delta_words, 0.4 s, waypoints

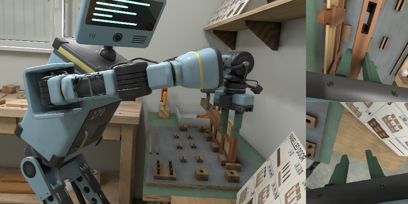R 248 233 827, 0 100 0, 57 0 -82, 35. L 301 264 1354, 0 100 0, -100 0 0, 22. Base. Camera 504, 1 18 98, 100 -6 0

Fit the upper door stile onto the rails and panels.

R right 0 tipaway 0 L right 64 up 48 away 14 tipaway 0 close 22 B500500500
